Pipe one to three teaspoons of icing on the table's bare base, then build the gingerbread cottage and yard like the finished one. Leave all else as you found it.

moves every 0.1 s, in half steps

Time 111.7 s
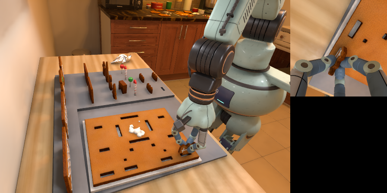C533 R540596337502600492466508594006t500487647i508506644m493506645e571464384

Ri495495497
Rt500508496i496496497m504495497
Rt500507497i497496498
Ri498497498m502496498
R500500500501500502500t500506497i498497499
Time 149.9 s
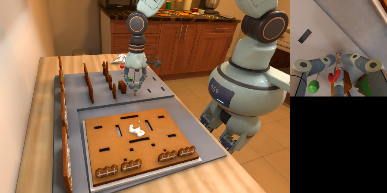C533 R500597413505600492421499439013t500486647i513507647m487508646e548465425

Rt500505500i496497500m504497500
Rt500505500i495498500m504497500
Rt500505500i495498500m504497500
Rt500502498i497499498m503498498
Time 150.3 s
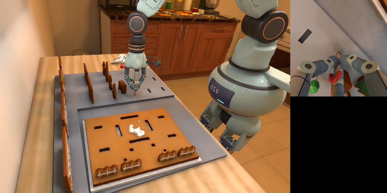C533 R499597413505600492421499439005t500491647i509505648m490506647e548465425

Rt500505496i493496495m507496495
Rt500506496i492495494m509495494
hold
hold
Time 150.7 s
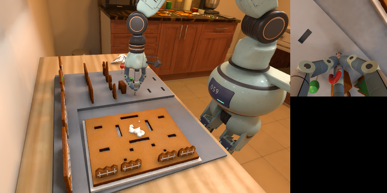C533 R500597413505600492421499439004t500491646i508505646m491505646e548465425

R501478497500502500500
R502458492500506500500
R508454466502520499500
R515460437503538498500
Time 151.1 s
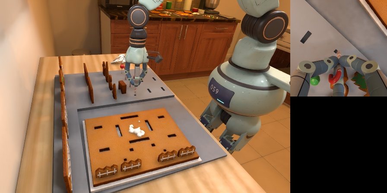C533 R500590410504600492416499445004t500491646i508505646m491505646e553460423

R522474411505554497500
R524488397505564497500
R524494389505570497500
R525496387505572497500
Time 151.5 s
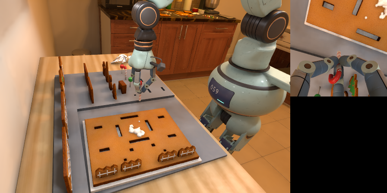C533 R505586389504600495401503488004t500491646i508505646m491505646e558459413

R528496387504572499500
R528496387504572499500
R528496387503572501500
R526498388503570501500
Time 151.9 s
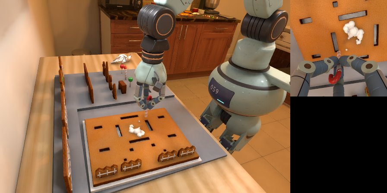C533 R511585364502600498409503541004t500491646i508505646m491505646e561461400

R525502398502566499500
R522506408502560499500
R514514435501542502500
R509520460501526502500
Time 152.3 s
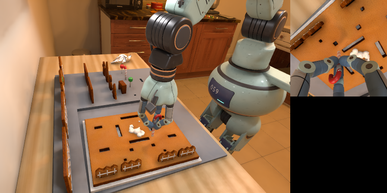C533 R516587345501600500433501574004t500491646i508505646m491505646e563466390

R505514482500512500500
R501504494497504499500
hold
R499500503
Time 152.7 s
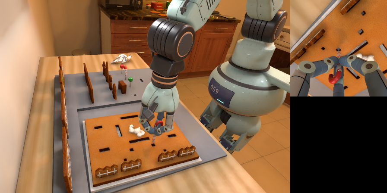C533 R517589342501600499438501578004t500491646i508505646m491505646e563468388

hold
hold
R502502499504506499500
R502506499507512500500
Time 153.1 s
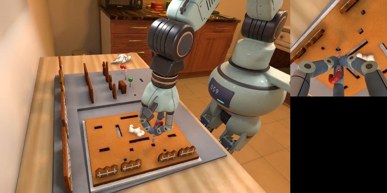C533 R517589342501600500439501579004t500491646i508505646m491505646e563468388

R502510499
R499512498
R500508500
hold
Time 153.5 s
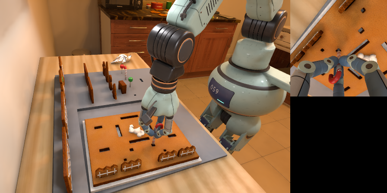C533 R517591342501600502442499581004t500491646i508505646m491505646e562470386

hold
hold
R500500500500502500500
hold
R502504499
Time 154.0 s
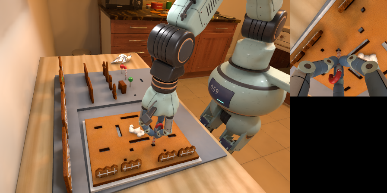C533 R517591342501600502443499582004t500491646i508505646m491505646e562470387

R502508499
R500510500
R500512500
R500512500
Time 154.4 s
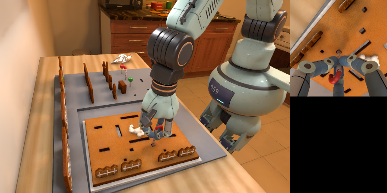C533 R517593342501600502443499582004t500491646i508505646m491505646e561471386

R500512500
hold
R500504500
hold
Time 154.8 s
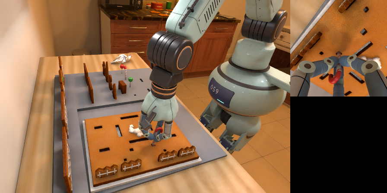C533 R517595342501600502443499582004t500491646i508505646m491505646e561472385

R500500500
hold
Rt500503499i497498498m504498498
Rt500501500i499500500m501500500
Rt500498500i502501500m498501500
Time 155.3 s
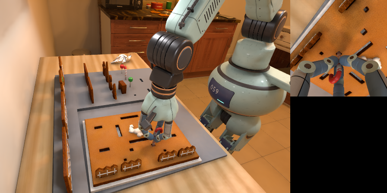C533 R517595342501600502443499582005t500491647i509505647m490506647e561472385

Rt500496500i503502500m496502500
Rt500488500i509505500m491505500
Rt500483500i514508500m485508500
Ri512507500m489506500
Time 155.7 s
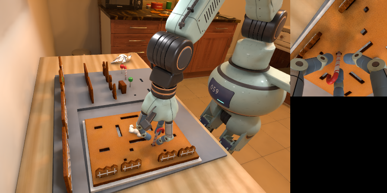C533 R517595342501600502443499582029t500477647i519510646m480511647e561472385

hold
hold
hold
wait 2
R498486501
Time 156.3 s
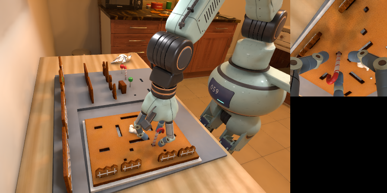C533 R517595342501600502443499582039t500472647i524513646m476514646e561472385

R498466501
R498446508
R496432519
R488432539
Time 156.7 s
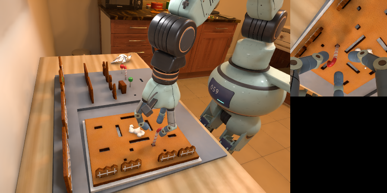C533 R516584344501600502443499582039t500472647i524513646m476514646e564465389

R482442566499502498500
R474464590497502499500
R469486608497500499500
R468502613499500498500
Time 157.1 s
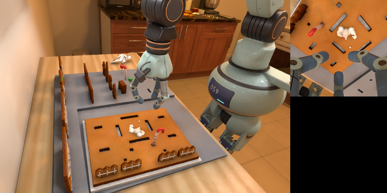C533 R511576363501600500443501582039t500472647i524513646m476514646e565457402

R466506614499500498500
R466506614497500499500
R468506613497500499500
R469508615497502499500
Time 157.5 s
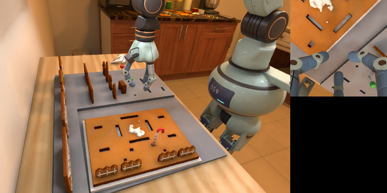C533 R504577388503600497443504582039t500472647i524513646m476514646e562455414

R466506614497502499500
R467506616
R467508616499500498500
R467508616497500499500
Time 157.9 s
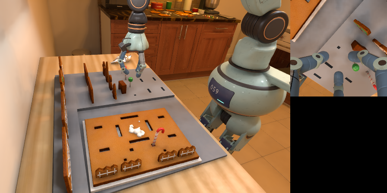C533 R496578413503600494444507583039t500472647i524513646m476514646e557456425

R466506614
R468506613497500499500
R470510605
R475518584
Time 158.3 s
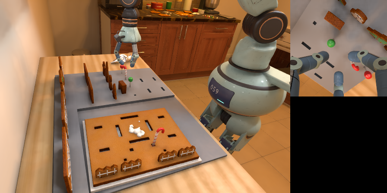C533 R489580438504600491444509582039t500472647i524513646m476514646e552460437

R483524557500500500500
R492522532
R496512512
hold
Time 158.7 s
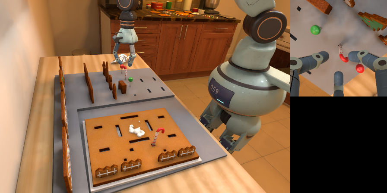C533 R487584446504599491444510582039t500472647i524513646m476514646e549464442

hold
hold
R499516498t500505500i496498500m504498500
R498534497
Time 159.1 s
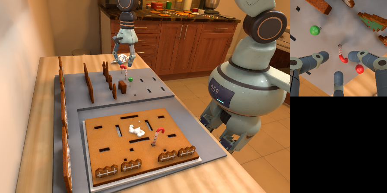C533 R487586446504600491444509582038t500473647i523513646m477513646e548464442

R498548497t500505500m504498500
R500552500t500505500i496498500m504498500
R500540500t500505500i496498500m504498500
R498524501t500505500i496498500m504498500
